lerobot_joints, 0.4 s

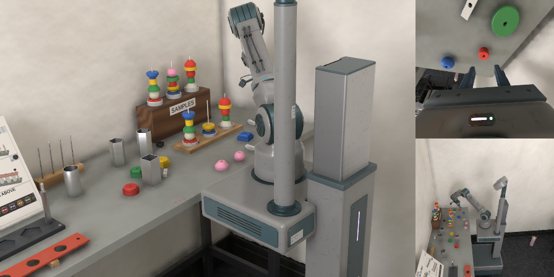R joints 28 47 -21 86 -11 57 -65, 415 -432 69, -37 -21 -90, 47 -88 1, 44. Torso joints 499. Base. Camera -843 1127 789, 67 -63 -39, -70 -71 -5
{"j1.pos": 27.7, "j2.pos": 46.5, "j3.pos": -20.9, "j4.pos": 86.3, "j5.pos": -10.8, "j6.pos": 57.4, "j7.pos": -65.1, "grip.pos": 40, "t1.pos": 498.8, "forward.pos": 0.0, "left.pos": 0.0, "turn_left.pos": 0.0}

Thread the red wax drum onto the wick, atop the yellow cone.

{"j1.pos": 27.9, "j2.pos": 46.9, "j3.pos": -20.8, "j4.pos": 86.1, "j5.pos": -10.7, "j6.pos": 57.4, "j7.pos": -65.0, "grip.pos": 40, "t1.pos": 498.8, "forward.pos": 0.0, "left.pos": 0.0, "turn_left.pos": 0.0}
